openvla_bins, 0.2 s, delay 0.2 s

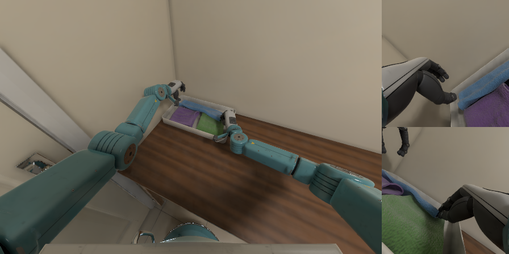R 176 -48 708, -11 -4 99, 17 -99 -2, 0, tips 14 40 125, 22 51 126, 5 44 124. L -56 -186 727, 23 24 94, -33 93 -15, 43, tips 15 -18 125, 21 -76 125, 4 -76 125. Base. Head 0 49. Camera 1354, 0 -66 -75

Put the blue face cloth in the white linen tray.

127 129 129 128 128 128 0 128 128 128 128 128 128 128 128 128 128 128 128 128 128 128 116 128 128 128 128 128 128 128 128 128 128 128 128 128 128
